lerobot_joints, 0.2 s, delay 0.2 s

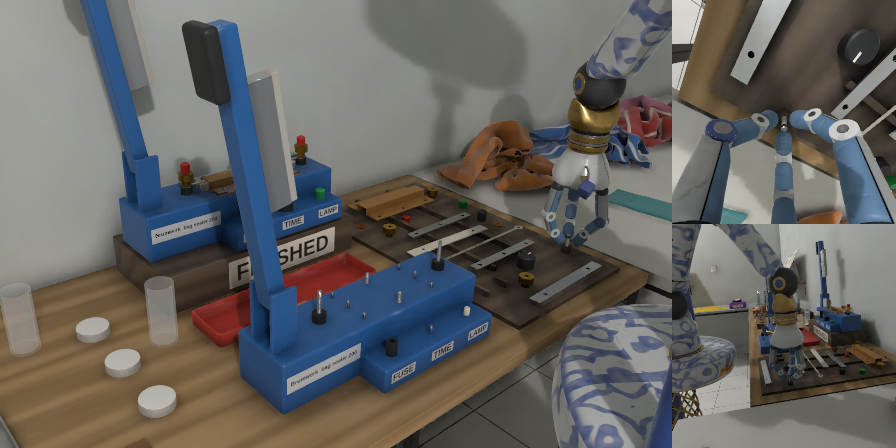R joints 3 28 8 115 -6 37 -32, 475 29 41, 0 0 -100, 76 65 0, 15, tips 0 -16 147, 14 8 147, -14 8 147. Torso joints 468. Base. Camera -494 504 528, 90 -8 -43, -8 -100 3
{"j1.pos": 2.5, "j2.pos": 28.4, "j3.pos": 7.7, "j4.pos": 114.6, "j5.pos": -5.8, "j6.pos": 37.5, "j7.pos": -31.6, "grip.pos": 11, "thumb_x.pos": 0.0, "thumb_y.pos": -15.7, "thumb_z.pos": 146.9, "index_x.pos": 13.7, "index_y.pos": 7.7, "index_z.pos": 146.6, "middle_x.pos": -13.7, "middle_y.pos": 7.7, "middle_z.pos": 146.6, "t1.pos": 468.1, "forward.pos": 0.0, "left.pos": 0.0, "turn_left.pos": 0.0}

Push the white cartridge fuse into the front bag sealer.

{"j1.pos": 2.5, "j2.pos": 28.4, "j3.pos": 7.7, "j4.pos": 114.5, "j5.pos": -5.8, "j6.pos": 37.5, "j7.pos": -31.7, "grip.pos": 0, "thumb_x.pos": 0.0, "thumb_y.pos": -6.7, "thumb_z.pos": 146.9, "index_x.pos": 5.8, "index_y.pos": 3.2, "index_z.pos": 147.1, "middle_x.pos": -6.0, "middle_y.pos": 3.8, "middle_z.pos": 146.2, "t1.pos": 468.1, "forward.pos": 0.1, "left.pos": -0.1, "turn_left.pos": 0.0}
